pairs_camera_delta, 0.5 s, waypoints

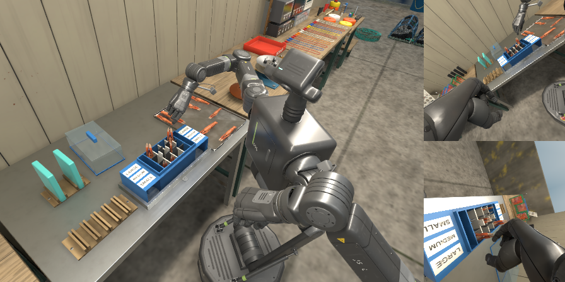R -163 -99 1117, -46 60 66, -19 66 -73, 18, tips 15 24 124, 16 70 126, 6 44 74, -10 40 66, -22 39 60. L 88 182 573, -7 73 68, 82 43 -37, 9, tips 15 -30 124, 16 -65 126, 6 -43 74, -10 -40 66, -21 -40 59. Base. Camera 1753, 7 -73 -68

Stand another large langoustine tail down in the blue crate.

R: position x=+9 y=-88 z=+170 rotation rx=+4.9 ry=-0.3 rz=+23.3 grip=+1 thumb thumb_x=+0 thumb_y=+0 thumb_z=+0 index index_x=+0 index_y=+0 index_z=+0 middle middle_x=+0 middle_y=+0 middle_z=+0 ring ring_x=+0 ring_y=+0 ring_z=+0 little little_x=+0 little_y=+0 little_z=-1 | L: position x=+0 y=+0 z=+0 grip=+1 thumb thumb_x=+0 thumb_y=+0 thumb_z=+0 index index_x=+1 index_y=+0 index_z=+0 middle middle_x=+0 middle_y=+0 middle_z=+0 ring ring_x=+0 ring_y=-1 ring_z=+0 little little_x=+0 little_y=+0 little_z=-1 | base forward=+0 left=+0 turn_left=+0.0
